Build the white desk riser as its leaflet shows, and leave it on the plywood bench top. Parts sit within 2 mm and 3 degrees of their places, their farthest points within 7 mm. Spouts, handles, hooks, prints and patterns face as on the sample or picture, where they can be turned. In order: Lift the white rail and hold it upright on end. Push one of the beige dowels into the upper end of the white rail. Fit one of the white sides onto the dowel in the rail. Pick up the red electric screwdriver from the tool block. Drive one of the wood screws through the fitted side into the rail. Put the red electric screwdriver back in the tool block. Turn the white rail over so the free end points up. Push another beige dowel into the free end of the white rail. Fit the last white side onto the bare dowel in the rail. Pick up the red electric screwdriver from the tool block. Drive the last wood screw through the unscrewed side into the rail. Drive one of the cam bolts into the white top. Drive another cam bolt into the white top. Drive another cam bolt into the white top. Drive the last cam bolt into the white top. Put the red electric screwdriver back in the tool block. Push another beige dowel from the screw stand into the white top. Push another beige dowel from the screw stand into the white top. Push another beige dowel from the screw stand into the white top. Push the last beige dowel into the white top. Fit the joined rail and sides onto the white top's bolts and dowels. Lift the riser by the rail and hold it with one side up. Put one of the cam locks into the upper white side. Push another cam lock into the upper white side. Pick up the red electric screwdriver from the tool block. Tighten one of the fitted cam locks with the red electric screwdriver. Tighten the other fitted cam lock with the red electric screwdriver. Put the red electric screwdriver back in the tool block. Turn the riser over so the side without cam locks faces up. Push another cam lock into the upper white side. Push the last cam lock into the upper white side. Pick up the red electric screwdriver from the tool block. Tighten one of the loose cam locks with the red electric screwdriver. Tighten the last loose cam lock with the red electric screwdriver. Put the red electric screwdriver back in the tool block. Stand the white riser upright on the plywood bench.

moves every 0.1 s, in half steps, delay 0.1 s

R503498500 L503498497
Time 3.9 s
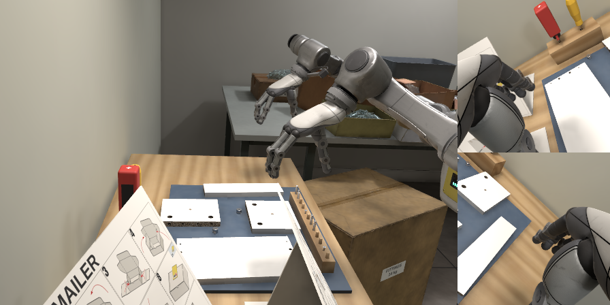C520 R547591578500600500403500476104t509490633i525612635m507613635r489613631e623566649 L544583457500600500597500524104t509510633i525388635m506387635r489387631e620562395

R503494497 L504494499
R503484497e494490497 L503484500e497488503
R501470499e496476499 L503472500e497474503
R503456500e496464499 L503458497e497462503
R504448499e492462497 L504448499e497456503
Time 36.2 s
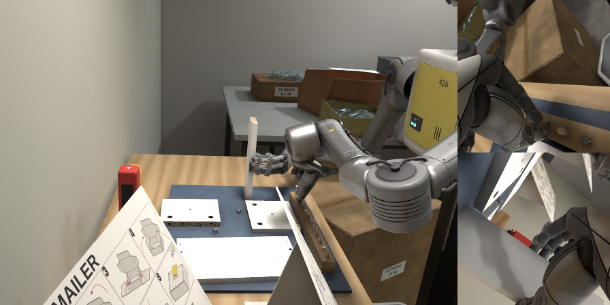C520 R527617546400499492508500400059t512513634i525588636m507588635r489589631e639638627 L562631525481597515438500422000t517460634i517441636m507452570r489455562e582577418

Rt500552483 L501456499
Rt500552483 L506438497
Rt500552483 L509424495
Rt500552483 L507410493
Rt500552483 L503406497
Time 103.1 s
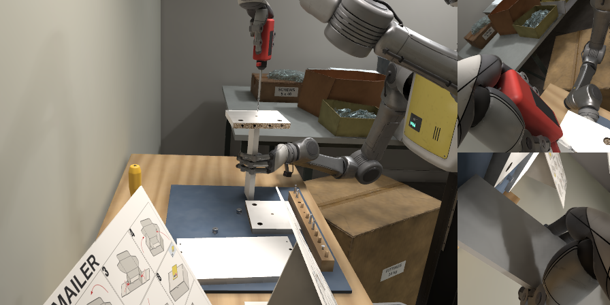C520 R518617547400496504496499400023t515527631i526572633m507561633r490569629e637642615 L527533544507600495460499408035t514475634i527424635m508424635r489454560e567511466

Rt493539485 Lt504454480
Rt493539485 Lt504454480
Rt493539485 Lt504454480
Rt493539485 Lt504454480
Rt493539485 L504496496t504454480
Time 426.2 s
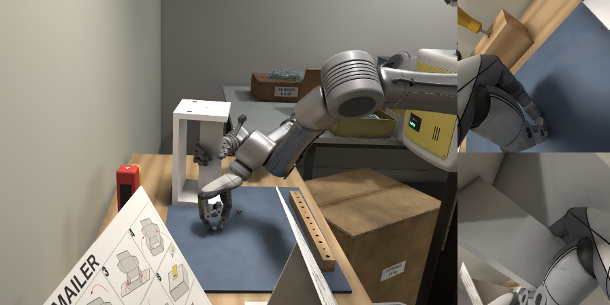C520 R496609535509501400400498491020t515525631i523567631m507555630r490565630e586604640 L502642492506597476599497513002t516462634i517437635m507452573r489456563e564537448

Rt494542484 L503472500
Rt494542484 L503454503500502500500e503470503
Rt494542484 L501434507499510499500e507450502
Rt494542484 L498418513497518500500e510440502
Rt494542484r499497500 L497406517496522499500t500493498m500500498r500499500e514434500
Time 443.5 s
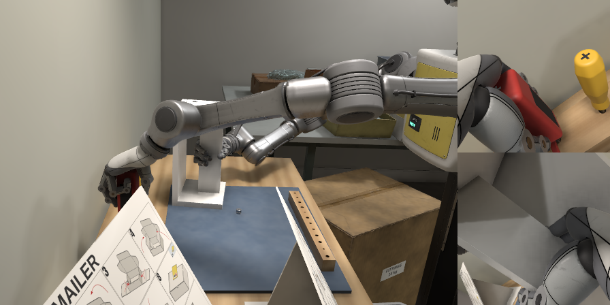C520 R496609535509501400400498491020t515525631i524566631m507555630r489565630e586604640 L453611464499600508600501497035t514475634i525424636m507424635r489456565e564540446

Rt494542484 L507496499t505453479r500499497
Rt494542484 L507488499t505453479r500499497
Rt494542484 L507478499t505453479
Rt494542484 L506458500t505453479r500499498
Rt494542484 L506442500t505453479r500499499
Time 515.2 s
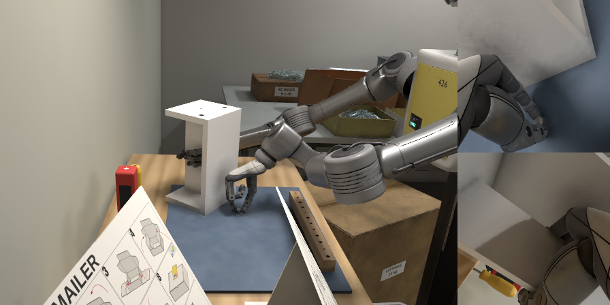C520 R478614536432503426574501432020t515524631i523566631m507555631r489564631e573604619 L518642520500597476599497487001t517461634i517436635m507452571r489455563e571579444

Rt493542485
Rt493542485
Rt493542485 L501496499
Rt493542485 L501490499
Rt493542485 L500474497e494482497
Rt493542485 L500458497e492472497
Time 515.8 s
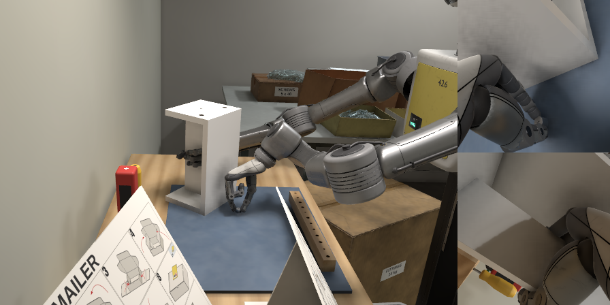C520 R478614536432503426574501432020t515524631i523566631m507555631r489564631e573604619 L518640519500597476599497487002t517461634i517436635m507451570r489455562e570578443

Rt493542485 L500438500500502500500e490464496
Rt493542485 L500420500e489456494
Rt493542485 L501406499500504500500e487446493
Rt493542485 L500398497500504500500e489440491
Rt493542485 L501394499500506500500e490438493
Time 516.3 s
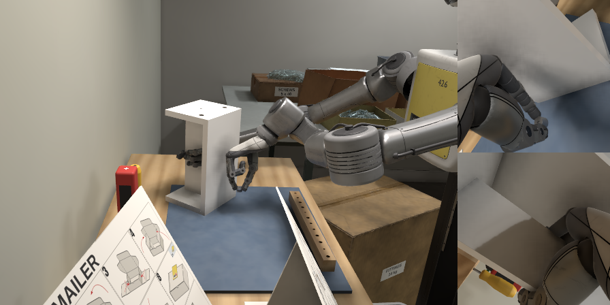C520 R478614536432503426574501432020t515524631i523566631m507555631r489564631e573604619 L517619519499597476599497484002t517461634i517436635m507451570r489455562e568566441

Rt493542485 L501392499e492438494
Rt493542485 L503392500500506500500e493438496
Rt493542485 L501394499e496440496
Rt493542485 L501394499500506500500e494434500
Rt493542485m499492496 L501394499e497438500
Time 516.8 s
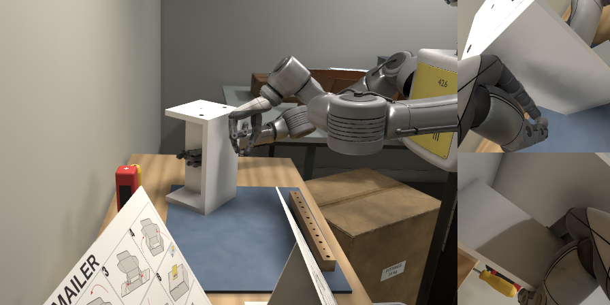C520 R478614536432503426574501432020t515524631i523566631m507555631r489564631e573604619 L517595520497597476598498480002t517461634i517436635m507451570r489455562e566553440

Rt493542485 L501392499499504499500e499440504
Rt493542485 L501394499499506499500e501438504
Rt493542485 L492402500500506500500
Rt493542485 L476418501500504500500
Rt493542485 L452444505500504500500
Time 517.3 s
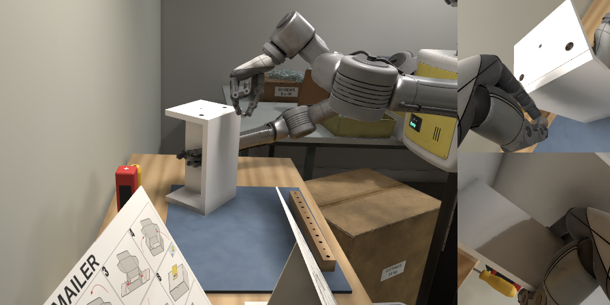C520 R478614536432503426574502432019t515524631i523566631m506554630r489564631e573605619 L516568520496597476597498476002t517461634i517436635m507451570r489455562e566536440

Rt493542485 L425470508500506500500
Rt493542485 L408492511
Rt493542485 L404500512500504503500
Rt493542485r501498499 L416508508500504503500
Rt493542485 L438516504500504503500
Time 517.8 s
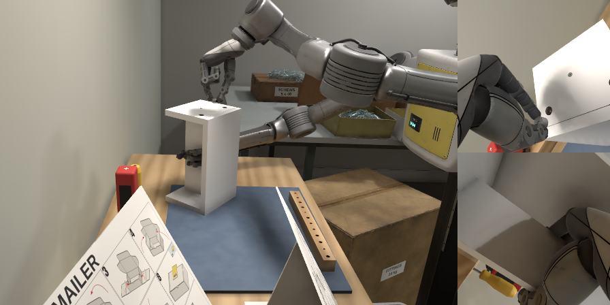C520 R478614536432503426574501432019t515525631i523566631m506554630r489564630e573605619 L493563523497597476596496472002t517461634i517436635m507451570r489455562e564532452

Rt493542485r500497499 L463522502
Rt493542485 L486522500501502504500
Rt493542485 L497516497
Rt493542485
Rt493542485
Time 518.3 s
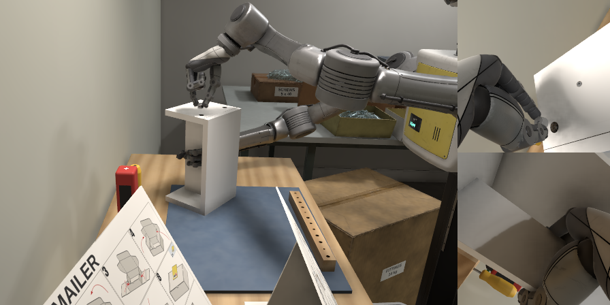C520 R478614536432503426574502432019t515524631i523566631m506554630r489564630e573604619 L488567523495597476595497470002t517461634i517436635m507451570r489455562e563535454

Rt493542485
Rt493542485m500493498
Rt493542485 L503500497
Rt493542484 L504506499e499496504
Rt493542485m499493497 L504512499e499504501
Rt493542485 L506516497497500500500e500506500
Rt493542485 L506520497e497512506
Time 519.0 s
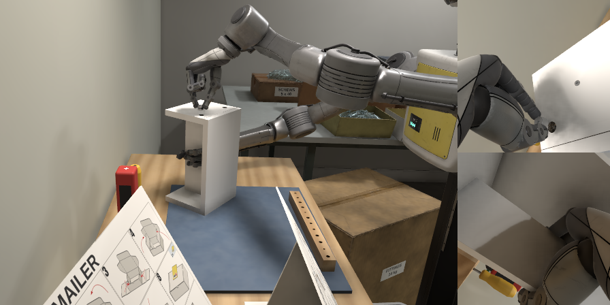C520 R478614536432503426574501432020t515525631i523566631m507555631r489564630e573604619 L488568523495597476595498470002t517461634i517436635m507451570r489455562e563535454

Rt493542485 L506514497
Rt493542484m499492496 L504508499
Rt493542484 L503508497
Rt493542485 L501506499
Rt493542485 L501506499
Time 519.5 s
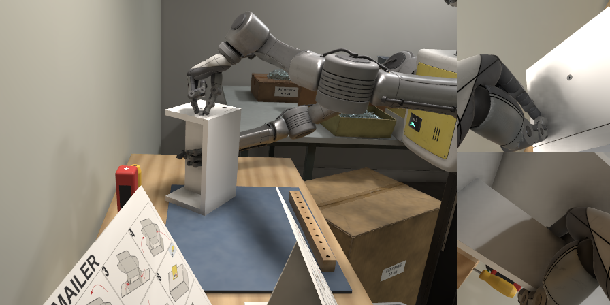C520 R478614536432503426574502432019t515525631i523566631m506554630r489564630e573604619 L489572523495597475595497470002t517461634i517436635m507451570r489455562e563537453

Rt493542485
Rt493542484 L503506497
Rt493542484
Rt493542484
Rt493542484
Rt493542484 Lt500496499i500503499
Rt493542484 L501504499t500499500i500500501
Rt493542484 L501502499t500501500i500499500
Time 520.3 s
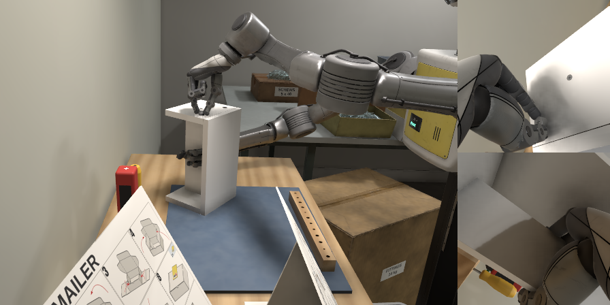C520 R478614536432503426574502432019t515525631i523566631m506554630r489564630e573604619 L489572523494597475596498470002t516462635i517436635m507451570r489455562e563537453

Rt493542484
Rt493542484 L503502497t500501500i500498500
Rt493542484 L503500497i500498500
Rt493542484 Lt499505500i499494500m500500501
Rt493542484 Lt499506499i499492500m500501505r500501504
Rt493542484 Li499492500m500500505r500501506
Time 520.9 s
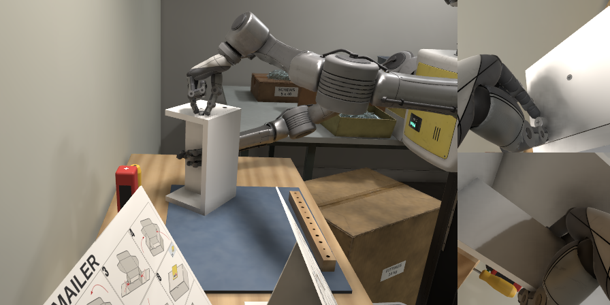C520 R478614536432503426574502432019t515525631i523566631m506554630r489564630e573604619 L489572523495597475595497470008t516466635i517433635m507452570r489455562e563537453

Rt493542484 Lt500502500i500494501m500501507r500502507
Rt493542484 Li500496500m500501505r500501505
Rt493542484 Lm500501504
Rt493542484 L501498499i499498501r500500502
Rt493542484 L501490499i499499501m499500502
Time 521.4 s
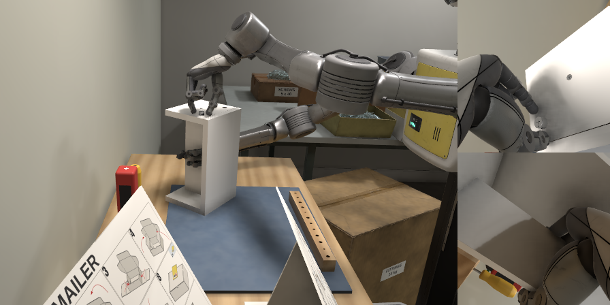C520 R478614536432503426574502432019t515525631i523566631m506554630r489564630e573604619 L489572523495597475595497470013t515469634i516426635m507453579r489457571e563537453

Rt493542484 L504482499i499500501
Rt493542484i500487496 L514478495501500501500i500503500
Rt493542484 L526478492503500503500i500505500
Rt493542484 L527488491503500503500
Rt493542484i499488497 L524500493503500503500
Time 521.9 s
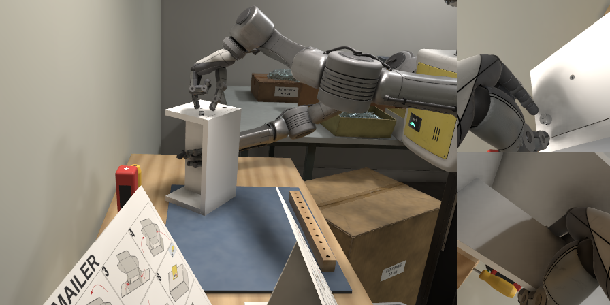C520 R478614536432503426574502432019t515525631i524565630m506554630r489564630e573604619 L492568522493597476595499470012t515469634i516428636m506453580r489457571e564536450

Rt493542484 L514510495
Rt493542484 L506514497
Rt493542485m500493498r500498500 L501516499
Rt493542485 L501518499
Rt493542484 L503516497i500501499
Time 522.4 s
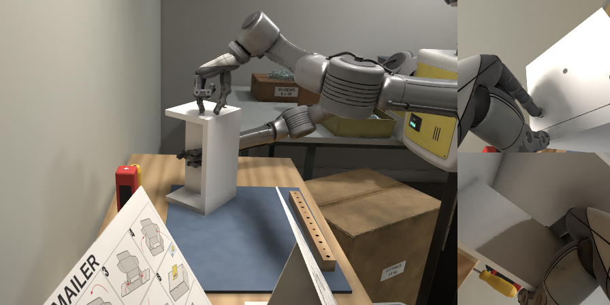C520 R478614536432503426574501432020t515524631i524566631m506555631r489564630e573604619 L494572522493597477596500471012t515469634i516430636m506453580r489457571e564538448

Rt493543484r500499500 L503512497
Rt493542484
Rt493542484m499492496
Rt493542485 Li501501500
Rt493542485
R503506500t493542485
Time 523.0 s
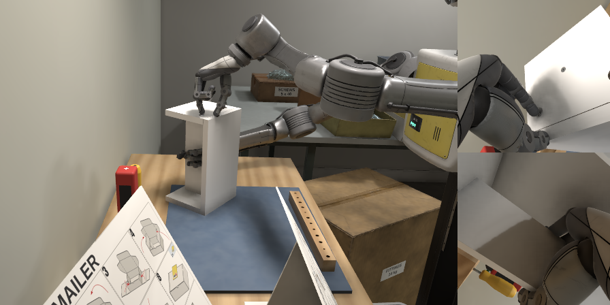C520 R478614536432503426574502432020t515525631i524566631m505555630r489565631e573604619 L494572522492597477596501471012t515469635i516430635m506453581r489457571e564539448

Rt493542485 L501502499
Rt493542485 L503494500i501502500
Rt493542485 L504472501500502497500
Rt493542485 L504446501500504500500i500500501
Rt493542485 L507422507500508500500i499499500e503452511
Rt493542485 L510414513500512500500i499499500
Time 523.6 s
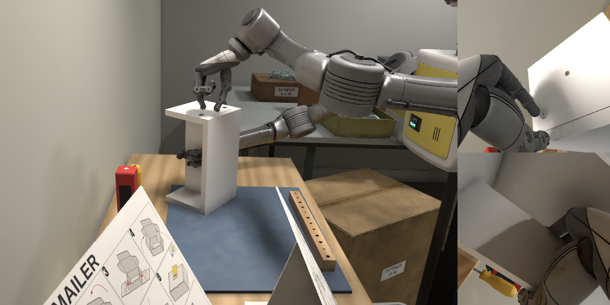C520 R478614536432503426574502432019t515525631i524566631m505555630r489565631e573604619 L494565523492597477595500469011t515469635i517430636m506453581r489457571e564533449

Rt493542485 L517430506500516500500
Rt493542485 L527462491500518500500
Rt493542485 L537506467499518499500
Rt493542485 L546542450499518499500
Rt493542485 L552564442501518499500
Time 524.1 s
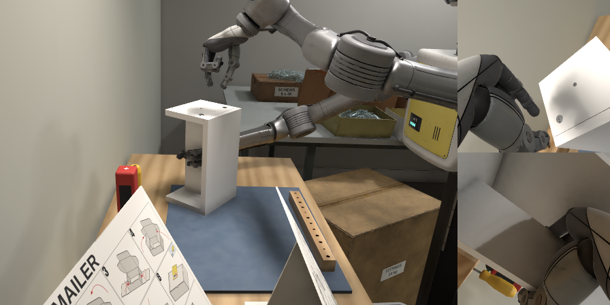C520 R478614536432503426574502432019t515525631i524566631m505555630r489565631e573604619 L500556520489597478589500455011t515469635i517430635m506453581r489457571e567531440

Rt493542485 L555572439501518499500
Rt493542485 L556572437500518497500
Rt493542485 L556572440499518499500e540546417
Rt493542485 L556572440499518499500
Rt493542485 L556572440500518497500
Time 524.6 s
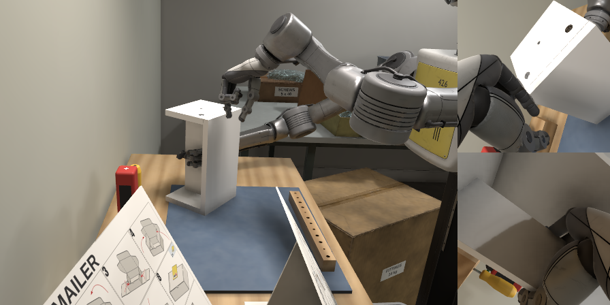C520 R478614536432503426574502432019t515525631i524566631m505555630r489565631e573604619 L514574505485597480581500441011t515469635i517430635m506453581r489457571e576544418

Rt493542485 L555572439500518497500
Rt493542485 L555572439500518497500
Rt493542485 L555572439499520499500
Rt493542485 L553572440499520499500
Rt493542485 L555570442500518497500
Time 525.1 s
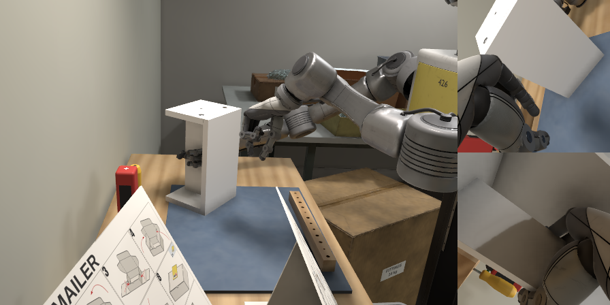C520 R478614536432503426574502432019t515525631i524566631m505555630r489565631e573604619 L527593490482597482569499428011t515469634i517430635m506453581r489457571e593555399

Rt493542485 L555570442500518497500
Rt493542485 L555570442499518499500
Rt493542485 L553572440499518499500
Rt493542485 L553572440500518500500e579506455
Rt493542485 L555570442501518499500
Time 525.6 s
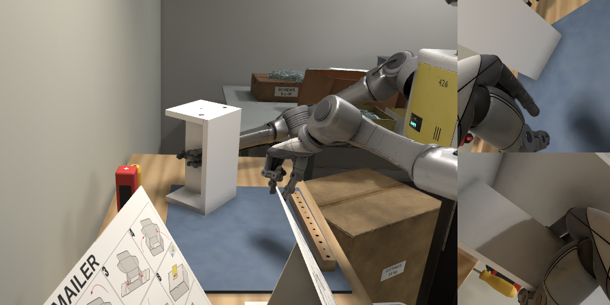C520 R478614536432503426574502432019t515525631i524566631m505555630r489565631e573604619 L541611475481597484557498418011t515469634i517430635m506453581r489457571e613560385

Rt493542484r501498499 L555570442500518497500
Rt493542484 L552570442499518499500
Rt493542485r500497499 L551568443499518499500
Rt493542485 L548562449500516500500
Rt493542485 L536546462500512500500
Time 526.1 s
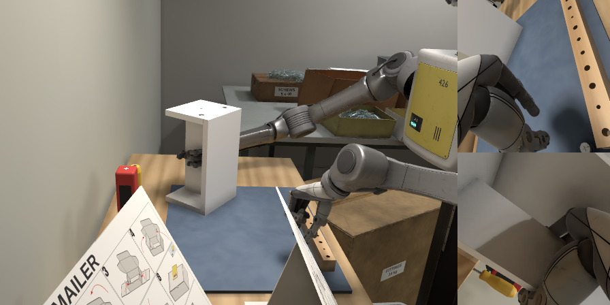C520 R478614536432503426574502432020t515525631i524566631m505555630r489564630e573604619 L555630459479597488542498409011t515469634i517430635m506453581r489457571e631558377

Rt493542484 L522528476499508499500
Rt493542484i499487496 L512512489
Rt493542484
Rt493542485
Rt493542485i499488497
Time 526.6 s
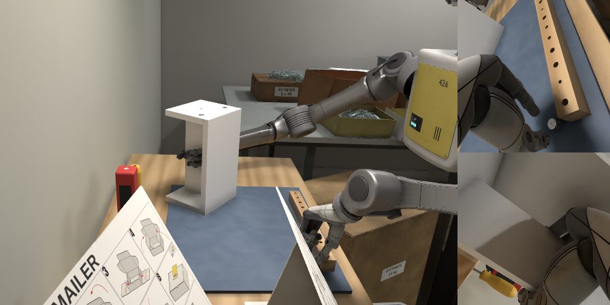C520 R478614536432503426574502432019t515524631i523566631m505555630r489564630e573604619 L559635455479597488538497407011t515469634i517430635m506453581r489457571e634557377

Rt493542484
Rt493542484
Rt493542485 L500500503
Rt493542485 L501500504
Rt493542484
Rt493542484
Rt493542484i499487496
Rt493542485
Rt493542485 L501504501
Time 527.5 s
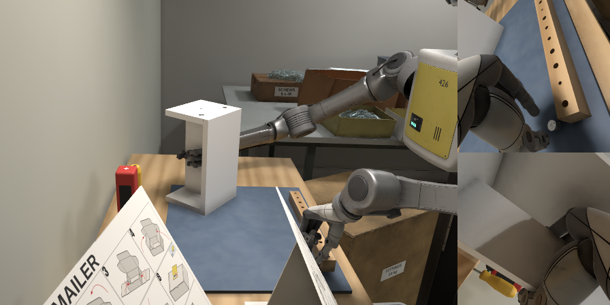C520 R478614536432503426574502432019t515525631i523565630m505555630r489564630e573604619 L559635455479597488538497407011t515469634i517430635m506453581r489457571e634558377

Rt493542484i499488497 L501512501
Rt493542484 L501520501501500501500
Rt493542484 L501526501
Rt493542485 L501524501
Rt493542485 L501518501
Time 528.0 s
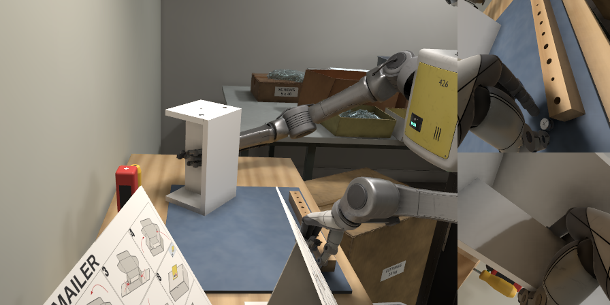C520 R478614536432503426574502432019t515525631i523566631m505555630r489564630e573604619 L559640455478597489538498407011t515469635i517430635m506453581r489457571e634562377

Rt493542484
Rt493542484 L503502500
Rt493542484
Rt493542485 L501500501t501496500i500503500
Rt493542485 Lt501494500i500505500
Rt493542484i500487496 Li500505500
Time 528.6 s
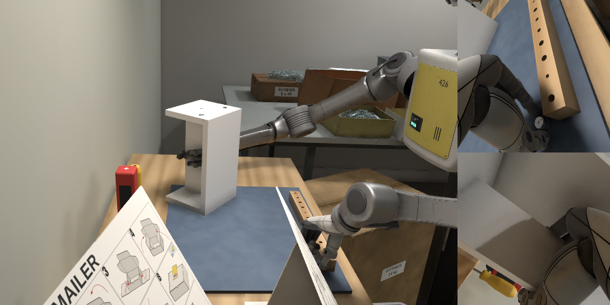C520 R478614536432503426574502432019t515525631i523566631m505555630r489564630e573604619 L559642455478597489538498407010t515468634i517431636m506453581r489457571e634563377

Rt493542484 Lt501495500i500505500
Rt493542484 Lt501495500i501505500
Rt493542484i499488497 Lt500499500i500502500
Rt493542485 Lt501495498i501505498m500500498r500500499
Rt493542484 Lt501493497i501508497m501500496r500500497
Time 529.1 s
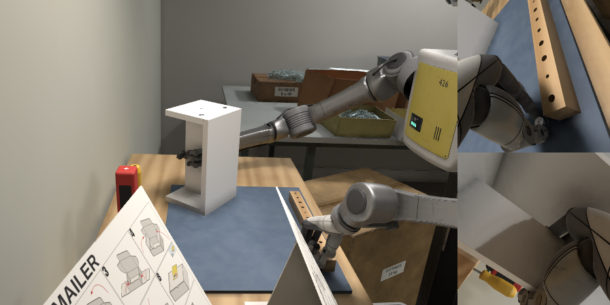C520 R478614536432503426574502432019t515525631i524565630m505555630r489564630e573604619 L559642455478597489538498407002t516463635i517436636m506453581r489457571e634563377

Rt493542484 Lt501492497
Rt493542484 Lt501491498i501508498m500500497r500500497
Rt493542485 Lt501492498m500500497r500500497
Rt493542485 Lt501492498m500500497r500500497
Rt493542485
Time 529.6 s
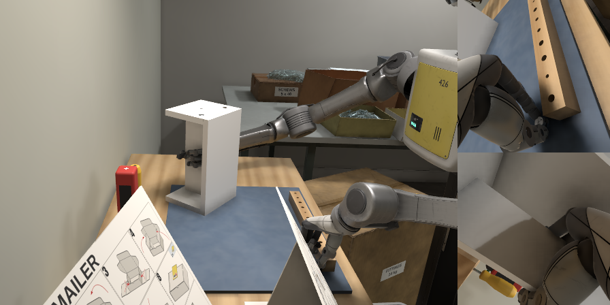C520 R478614536432503426574502432019t515525631i524566631m505555630r489564630e573604619 L559642455478597489538498407001t516462634i517437636m507453576r489457567e634563377

Rt493542484 L500494500t501492498m500500497r500499497
Rt493542484 L500488500
Rt493542485 L500472503t501492498m500500497r500499498
Rt493542485 L498454507500502500500
Rt493542485 L491436517500506500500t501492498m500499498r500499499
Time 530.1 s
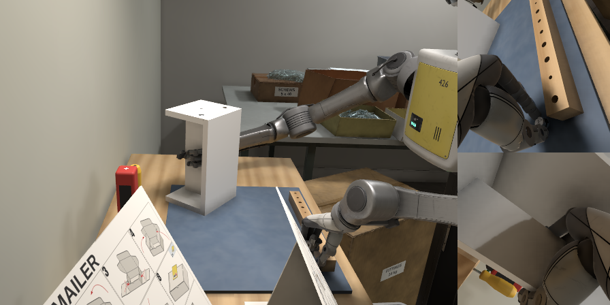C520 R478614536432503426574502432019t515525631i524566631m505555630r489564630e573604619 L558638456478597489538498407001t516462634i517437636m507453571r489455563e634559377

Rt493542484 L484424532500512500500
Rt493542484 L477414542500518500500
Rt493542485 L472408549500520500500
Rt493542485 L469406552500522500500
Rt493542485r500498500 L469406555500522500500
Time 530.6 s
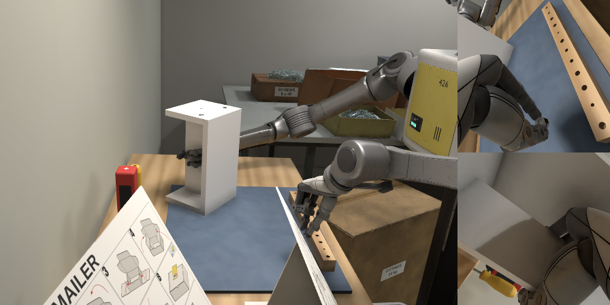C520 R478614536432503426574502432019t515525631i524566631m505555630r489564630e573604619 L553617465476597492525498403002t516462635i517437636m507452570r489455562e623548380

Rt493542484 L469404555500522500500
Rt493542484 L469404552500522500500
Rt493542484r500499500 L469406552500520500500
Rt493542485 L471406553500520500500e438458540
Rt493542485 L471404553500522500500
